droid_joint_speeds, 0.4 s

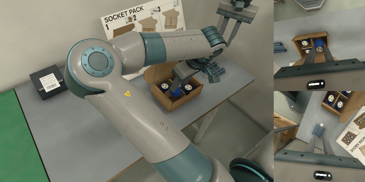R joints 130 46 -102 112 -58 96 -46, 493 -236 182, 0 0 -100, 94 35 0, 30. L joints 125 23 -97 127 105 -80 102, 456 43 110, 26 1 -97, -1 100 1, 32. Torso joints 525. Base. Camera 136 455 694, 52 -36 -78, -56 -83 0

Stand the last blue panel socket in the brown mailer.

[0.00, 0.00, 0.00, 0.00, 0.00, 0.00, 0.00, 0.77, -0.19, -0.05, -0.15, 0.15, -0.31, 0.10, 0.21, 0.82, 0.000, 0.000, 0.000, 0.000]
